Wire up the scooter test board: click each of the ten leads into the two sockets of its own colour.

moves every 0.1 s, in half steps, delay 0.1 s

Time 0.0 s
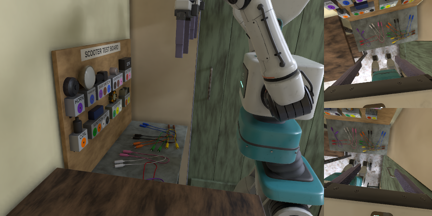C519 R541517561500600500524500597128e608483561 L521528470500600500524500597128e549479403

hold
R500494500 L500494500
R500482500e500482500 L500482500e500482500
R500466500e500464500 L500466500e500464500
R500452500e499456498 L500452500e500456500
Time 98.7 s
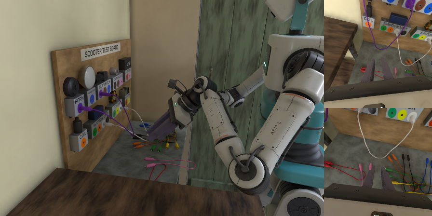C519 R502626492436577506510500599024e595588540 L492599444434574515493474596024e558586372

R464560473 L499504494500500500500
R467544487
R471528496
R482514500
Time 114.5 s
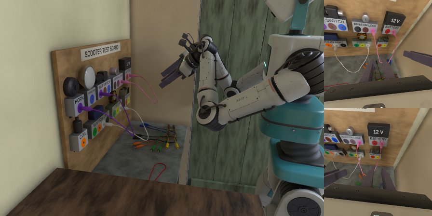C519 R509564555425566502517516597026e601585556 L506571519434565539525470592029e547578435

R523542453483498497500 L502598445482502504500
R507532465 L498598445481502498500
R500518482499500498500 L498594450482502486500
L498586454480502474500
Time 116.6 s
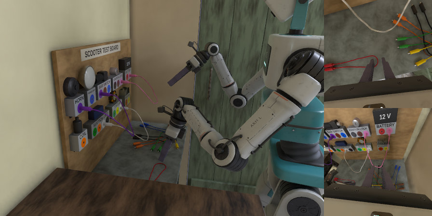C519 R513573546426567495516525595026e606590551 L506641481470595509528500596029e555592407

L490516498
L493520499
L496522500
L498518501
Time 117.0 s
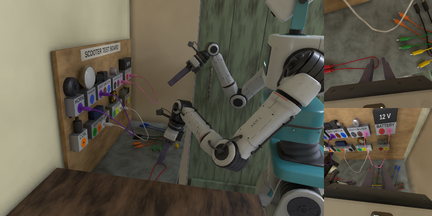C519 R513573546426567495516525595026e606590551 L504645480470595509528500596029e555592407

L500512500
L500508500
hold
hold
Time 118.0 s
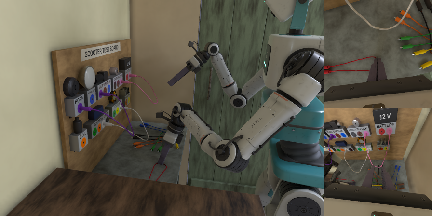C519 R513573546426567495516525595026e606590551 L504647480470595509528500596001e556593407

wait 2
L499482498
L496462493500502500500
L495442485501504502500e479486484
L494426479499508503500
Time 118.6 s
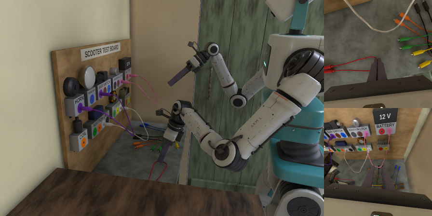C519 R513573546426567495516526595026e606590551 L504641479470595509529500596001e553591405

L490416467500510504500
L488414457501512506500
L484420445499512507500
L482426436498514505500
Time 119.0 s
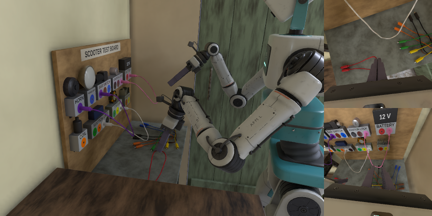C519 R513573546426567495516526595026e606590551 L501622471466593512536501593001e549587397

L480434427498514505500
L478442424499512507500
L476446420501512506500
L476446420501512506500
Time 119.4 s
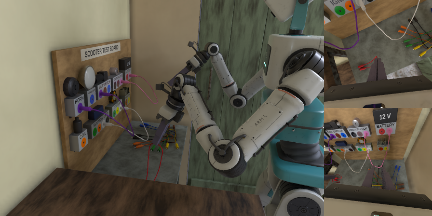C519 R513573546426567495516526595026e606590551 L497608455463592516545503589001e547582382

L476446420500510504500
L477444422500508504500e501456435
L482436437499504503500e489438436
L489428459498502501500e473422451
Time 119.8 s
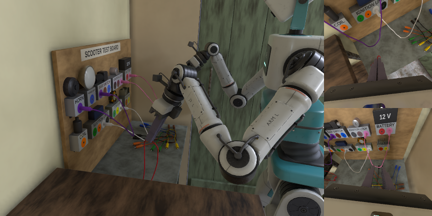C519 R513573545426567495516526595026e606590551 L492595438461590519552505585001e547571366

L495436485e470432475
L500450504e473452495
L499472512e481472503
L497492513500502500500e490484503
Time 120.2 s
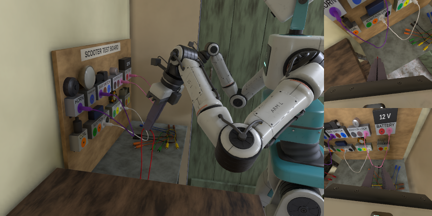C519 R513573546426567495516525595026e606590551 L491582435460590519552505585001e541560363

L493504517498506501500e492486502
L488504526499510503500
L486504536499512503500
L484504544499516503500
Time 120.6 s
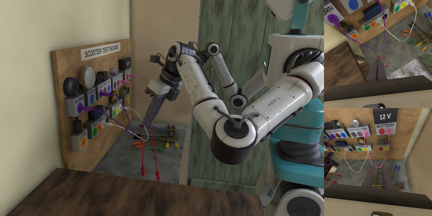C519 R513573545426567495516525595026e606590551 L489583440461590520557507582001e539559366

L481506552497518504500
L476508559496520506500
L473508567496524506500
L473508571498524505500
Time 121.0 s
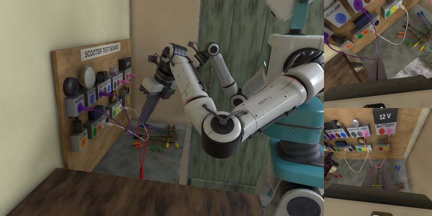C519 R513573546426567495516525595026e606590551 L484584452461589523568510573001e534560376

L476508568498524505500
L477508563496522506500
L477506554498518505500
L483506546497516504500
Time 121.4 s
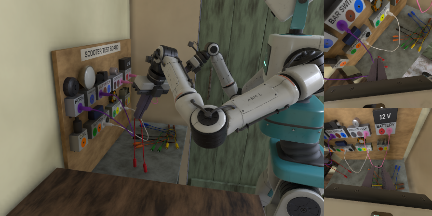C519 R513573546426567495516525595026e606590551 L479586467463589528579515559001e530559387

L486502538499514503500
L490502529499510503500
L492502520499506503500
L496502515501504502500
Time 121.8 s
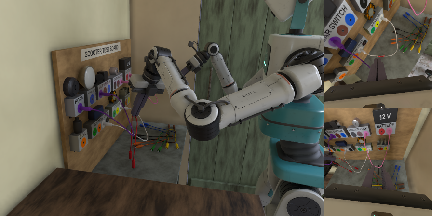C519 R513573546426567495516525595026e606590551 L476587474464588530584517552001e529558392

L508510512
L522518514
L537526520
L546534526499500498500
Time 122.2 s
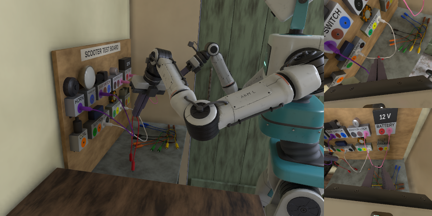C519 R513573545426567495516525595026e606590551 L479590478464588531584517551001e530561393

L558542532
L568544538499502498500
L574546542500502496500
L575548543500500496500
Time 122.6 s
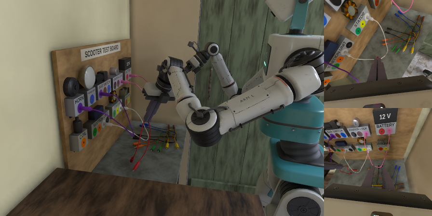C519 R513573545426567495516525595026e606590551 L492599485465589530585516550001e533567398

L575550543
L572554542498500496500
L569560540
L565564537500500496500e521530525
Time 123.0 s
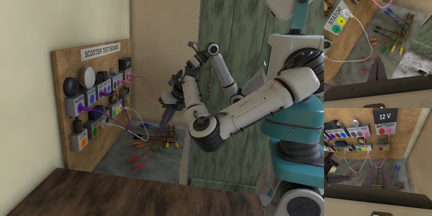C519 R513573546426567495516525595026e606590551 L508611495467590530585515550001e537575405

L564566535e526534525
L562570534501500497500e538542528
L556576532501500497500
L547578528
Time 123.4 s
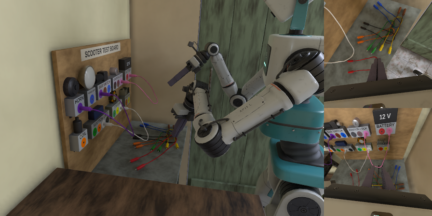C519 R513573546426567495516525595026e606590551 L522626503469590530585512550001e545583410

L537574522499500498500
L531566518
L522554514501502497500
L515542508
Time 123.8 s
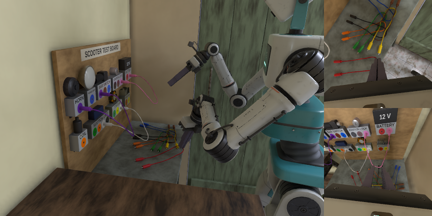C519 R513573546426567495516525595026e606590551 L531642507470591529586512550001e551588413

L508524503
hold
hold
L500498500500500500521
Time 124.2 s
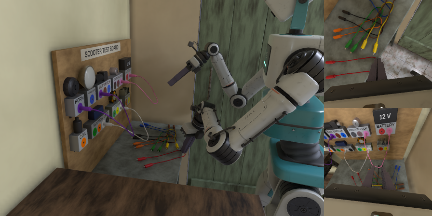C519 R513573546426567495516525595026e606590551 L532646508471591530586511550001e552589413

hold
hold
L500500500
hold
hold
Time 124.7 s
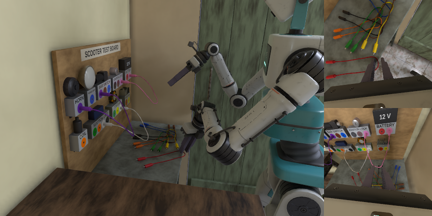C519 R513573546426567495516525595026e606590551 L532646508471591530586511550022e552589413

L500498500
L500484500
L500468500
L500454500
L500448500
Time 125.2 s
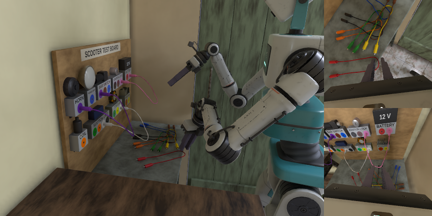C519 R513573546426567495516525595026e606590551 L532640508471591530586511550022e550588414

L500452500
L500460500
L500476500
hold
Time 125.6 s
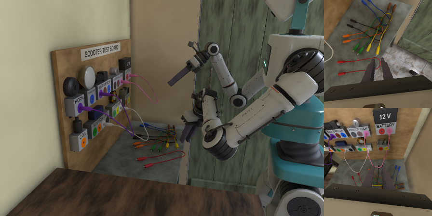C519 R513573546426567495516526595026e606590551 L532631508471591530586511550022e548586415

hold
hold
Le485486501
Le469470500
Le462462499
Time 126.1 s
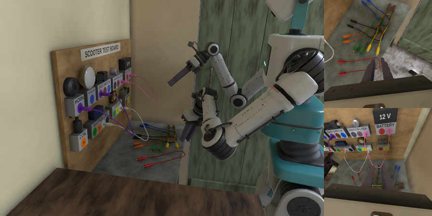C519 R513573546426567495516525595026e606590551 L532631508471591530586511550022e546584415

Le450448498
L496500497e462456499
L499500498499500498500e483478502
Le495492503
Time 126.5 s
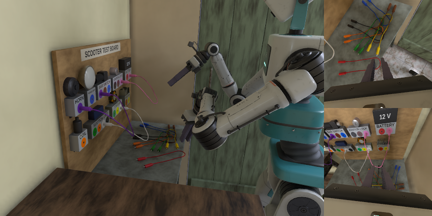C519 R513573546426567495516525595026e606590551 L532631508471591530586511550022e538576414

hold
hold
R498518492500498500481 L492500493501492502500
R494538483500494500500 L484500486502484504500
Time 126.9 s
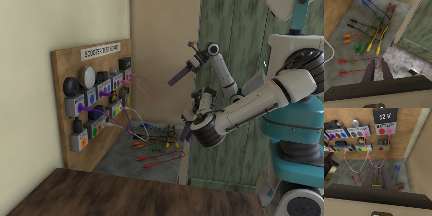C519 R513573545426567495516525595026e606591551 L532631508471591529586511551022e538576414

R491560473503488501500 L479500479504478507500
R490576467504484503500 L472500476504472509500
R489588463504480503500 L469500473504468509500
R487594460504478503500 L467500474505466511500
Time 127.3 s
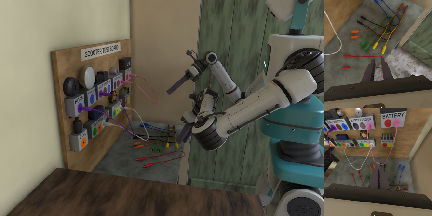C519 R511588539426566489506524597004e616596547 L526631503461589525574513566022e540578412

R486596458505478502500 L469500473505466511500
R488596457505476502500 L472500474505464511500
R488596457504476503500 L472500476505464511500
R487596460504478503500e522512482 L472500476505466511500e508508507
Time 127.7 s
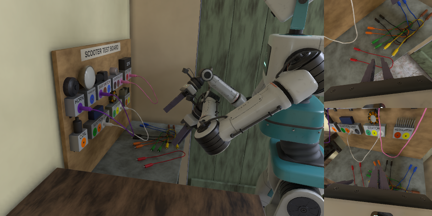C519 R508609530428566478489520597004e624600544 L520631497449584517552515584022e543581412

R488588461504482503500 L471500477505466511500e507506510
R489578465504486503500 L471500477505464511500e509508513
R494560474503492501500 L473500478505464511500
R496542482 L473500478505466511500
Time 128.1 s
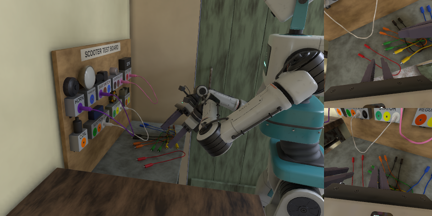C519 R505628522430565471476517596004e626602541 L513631492439579505527515595022e545583415

R497520490 L472500476505466511500
L472500476505464511500
R500500500 L473502478506464508500
L471504478504466509500
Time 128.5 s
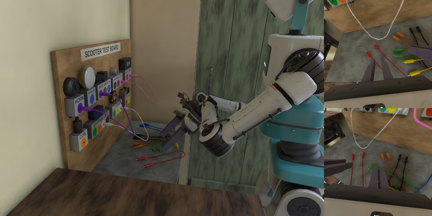C519 R505632520431566471476517595004e626602540 L507631487434575491499511599022e547585418

L471506477505466511500
L470506475505466511500e505498520
L468508476505466511500e503496521
L466512477505466511500
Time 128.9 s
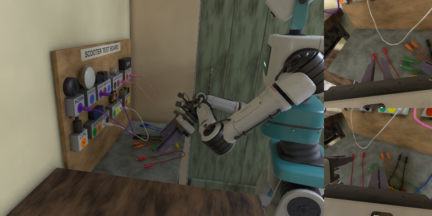C519 R505632520431566471476517596004e626602540 L501633481433570476472507596022e549585423

L469514477505468511500
L471516478506472508500
L473520482504484504500
L475520486501494502500
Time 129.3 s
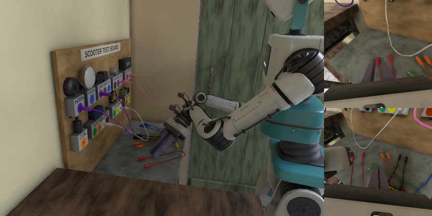C519 R505632520431566471476517596004e626602540 L494636476436567463451500587022e550585427

L485514492
L495504498
hold
hold
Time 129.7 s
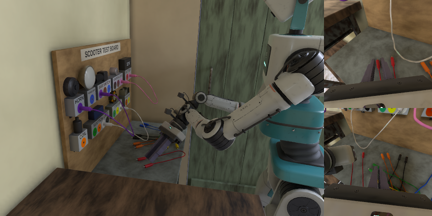C519 R505632520431566471476517596004e626602540 L491639474436567463450500586022e550585427

L502506499502498499500
L504514498503494496500
L504518500503494496500
L504520500501494497500
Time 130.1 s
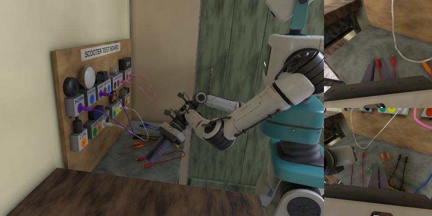C519 R505632520431566471476517596004e626602540 L492641474438569462447500585022e551585428

L502522499
L500520500
L500512500
hold
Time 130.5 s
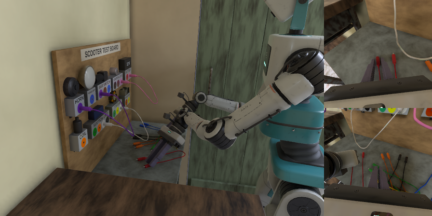C519 R505632520431566471476517596004e626602540 L492645474439569460446500584022e552585430

hold
L500500500502500499478
hold
hold
hold
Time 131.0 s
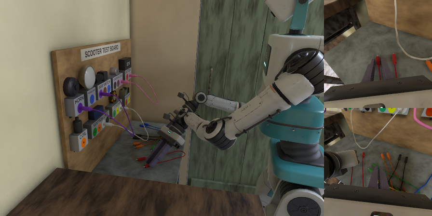C519 R505632520431566471476517596004e626602540 L492645474440569461446500584022e552585429

hold
hold
hold
hold
L500492500503504501500
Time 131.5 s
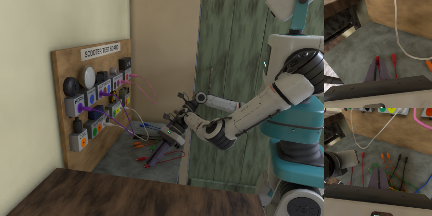C519 R505632520431566471476517596004e626602540 L492645474440569461446500584012e552585429

R499500498 L502484499505510502500
R499504485503498501500 L503482496510518502500
R499510467504496503500 L503480496513524505500e485508429
R500516446505492502500 L506482495516526505500e487506419
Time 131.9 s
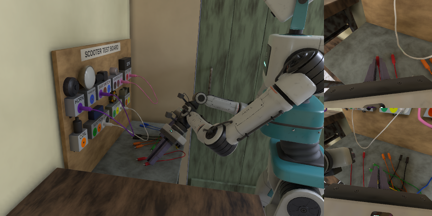C519 R505633516430565470474516595004e626602538 L492641474434570474457492590012e550587417

R498520432510488502500 L510484493516528505500e493504414
R486522422513486505500 L512486492518530505500
R473522418514486506500 L513488491517530503500
R454516425513486505500 L513488489518530505500
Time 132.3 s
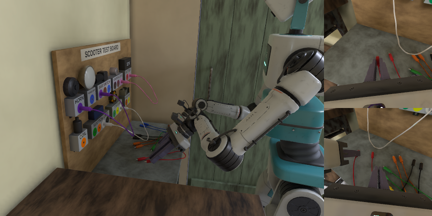C519 R502637500431566470465506593004e622603531 L495638472428570499478479595012e549588398

R439510436513486503520 L513490489518530505500
R434504452508492503500 L514492488518530505500
R438502466 L517492489518528505500
R452498479 L517492489516526505500
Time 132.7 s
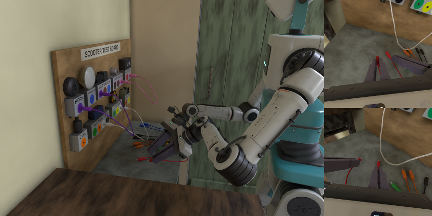C519 R488639488432567469459500591015e607599525 L498635470428565525501465594012e552584378

R466498486500500500500 L514494488515524504500e507468432
R483500493 L514496488510518502500
L514496488505510502500
L510496493503504501500
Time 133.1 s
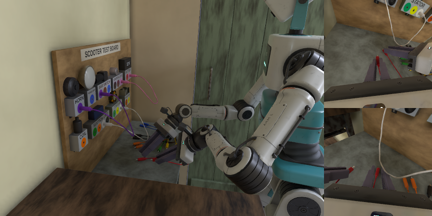C519 R483639486432567469459500591024e602596523 L502634467431561540515458590012e553579367

hold
hold
hold
hold
R498504501500504500500
